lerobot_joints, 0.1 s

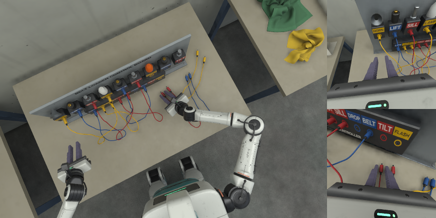R joints 88 41 -108 101 -136 40 61, 617 -115 17, 64 29 -71, 41 -91 -1, 26. L joints 121 85 -99 128 -109 77 52, 488 381 240, 70 9 -70, 13 -99 0, 26. Torso joints 309. Base. Camera 398 -32 1284, 11 -4 -99, -34 -94 0
{"right_j1.pos": 88.0, "right_j2.pos": 40.8, "right_j3.pos": -108.0, "right_j4.pos": 100.7, "right_j5.pos": -136.0, "right_j6.pos": 40.2, "right_j7.pos": 61.4, "right_grip.pos": 20, "left_j1.pos": 121.2, "left_j2.pos": 85.1, "left_j3.pos": -98.6, "left_j4.pos": 128.4, "left_j5.pos": -108.9, "left_j6.pos": 77.2, "left_j7.pos": 51.8, "left_grip.pos": 21, "t1.pos": 308.8, "forward.pos": 0.0, "left.pos": 0.0, "turn_left.pos": 0.0}

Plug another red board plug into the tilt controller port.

{"right_j1.pos": 88.0, "right_j2.pos": 40.8, "right_j3.pos": -108.0, "right_j4.pos": 100.7, "right_j5.pos": -135.9, "right_j6.pos": 40.2, "right_j7.pos": 61.4, "right_grip.pos": 0, "left_j1.pos": 121.2, "left_j2.pos": 85.2, "left_j3.pos": -98.6, "left_j4.pos": 128.4, "left_j5.pos": -108.9, "left_j6.pos": 77.2, "left_j7.pos": 51.8, "left_grip.pos": 21, "t1.pos": 308.8, "forward.pos": 0.2, "left.pos": 0.0, "turn_left.pos": 0.0}
